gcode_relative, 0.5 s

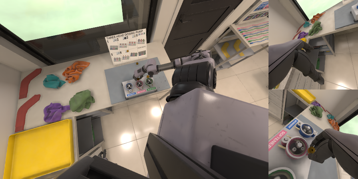R 267 -423 915, -1 0 -100, 87 48 -1, 20, tips 15 29 124, 22 65 126, 5 62 125, -12 40 58, -27 38 53. L 250 240 1022, 0 0 -100, -94 34 0, 96, tips 15 12 123, 26 -105 124, 5 -106 125, -16 -106 122, -40 -102 103. Base. Camera 177 -49 1732, 10 -30 -95, -94 -33 0

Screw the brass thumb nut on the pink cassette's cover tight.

T1 G91 G1 X0.0 Y0.7 Z0.6 A0.1 B-0.1 C-49.8 S6.3
T1 M100 (thumb) -0.8 -3.3 0.4
T1 M100 (index) 0.0 0.8 0.8
T1 M100 (middle) 0.0 1.9 0.0
T1 M100 (ring) -0.2 1.1 2.1
T1 M100 (little) -0.3 0.7 1.0
